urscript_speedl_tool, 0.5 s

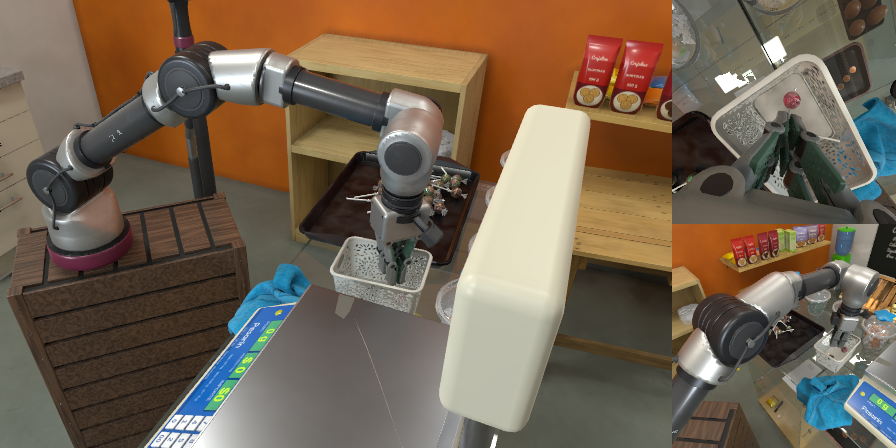R 99 591 729, -3 100 9, -93 0 -36, 2. Camera 663, 0 56 83, 100 0 0

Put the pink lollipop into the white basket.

speedl(in_tool([0.000, 0.001, 0.014, 0.00, 0.00, 0.01]), a=5)
rq_move(255)
